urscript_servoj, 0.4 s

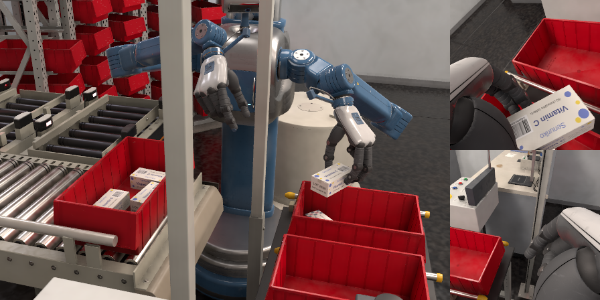R joints 100 14 -74 83 -114 74 -95, 835 167 409, 5 50 -86, 100 -9 1, 61, tips 21 10 176, 21 123 178, 9 62 105, -14 57 94, -30 55 85. L joints 65 55 -38 102 47 -110 81, 771 466 247, 8 -20 -98, -58 -81 11, 60, tips 21 -26 177, 34 -107 178, 9 -107 178, -14 -60 79, -31 -60 72. Torso joints 271. Camera 2142 467 926, -88 -23 -42, -26 97 1
servoj([1.7439, 0.2498, -1.2838, 1.4401, -1.9815, 1.2908, -1.6547]) # right
rq_move(141) # right
set_thumb([0.021, 0.010, 0.176]) # right
set_index([0.021, 0.123, 0.178]) # right
set_middle([0.009, 0.062, 0.105]) # right
set_ring([-0.014, 0.057, 0.094]) # right
set_little([-0.030, 0.055, 0.085]) # right
servoj([1.1272, 0.9528, -0.6648, 1.7832, 0.8181, -1.9267, 1.4176]) # left
rq_move(143) # left
set_thumb([0.021, -0.026, 0.177]) # left
set_index([0.034, -0.107, 0.178]) # left
set_middle([0.009, -0.107, 0.178]) # left
set_ring([-0.014, -0.060, 0.079]) # left
set_little([-0.031, -0.060, 0.072]) # left
set_torso([0.271])

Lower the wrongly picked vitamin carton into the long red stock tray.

servoj([1.7193, 0.2738, -1.3011, 1.4312, -1.9945, 1.2324, -1.7631]) # right
set_middle([0.009, 0.062, 0.106]) # right
set_little([-0.031, 0.056, 0.084]) # right
servoj([1.2440, 0.8431, -0.7530, 1.7124, 0.8999, -1.8197, 1.2304]) # left
rq_move(171) # left
set_thumb([0.022, -0.036, 0.175]) # left
set_index([0.033, -0.101, 0.177]) # left
set_middle([0.009, -0.101, 0.177]) # left
set_ring([-0.014, -0.061, 0.079]) # left
set_little([-0.031, -0.059, 0.073]) # left
